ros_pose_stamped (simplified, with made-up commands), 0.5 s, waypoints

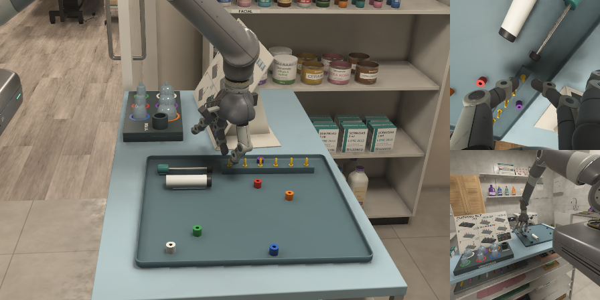R 667 94 64, -5 8 -100, -49 86 9, 22, tips 0 -23 176, 30 120 161, 0 22 178, -30 124 157. Base. Camera 546 -1118 703, 8 88 -46, 100 -7 3
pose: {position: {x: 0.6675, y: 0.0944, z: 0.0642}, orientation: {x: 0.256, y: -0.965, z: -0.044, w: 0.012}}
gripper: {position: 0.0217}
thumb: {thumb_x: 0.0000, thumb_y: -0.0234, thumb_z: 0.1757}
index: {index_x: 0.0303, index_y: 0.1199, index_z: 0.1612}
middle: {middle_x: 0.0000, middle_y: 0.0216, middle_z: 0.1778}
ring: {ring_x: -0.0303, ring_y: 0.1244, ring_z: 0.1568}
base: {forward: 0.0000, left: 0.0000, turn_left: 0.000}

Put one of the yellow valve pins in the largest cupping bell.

pose: {position: {x: 0.6677, y: 0.0945, z: 0.0494}, orientation: {x: 0.256, y: -0.965, z: -0.044, w: 0.011}}
gripper: {position: 0.0078}
thumb: {thumb_x: 0.0000, thumb_y: -0.0157, thumb_z: 0.1756}
index: {index_x: 0.0303, index_y: 0.1243, index_z: 0.1566}
middle: {middle_x: 0.0000, middle_y: 0.0142, middle_z: 0.1778}
ring: {ring_x: -0.0303, ring_y: 0.1235, ring_z: 0.1576}
base: {forward: 0.0001, left: 0.0000, turn_left: 0.000}
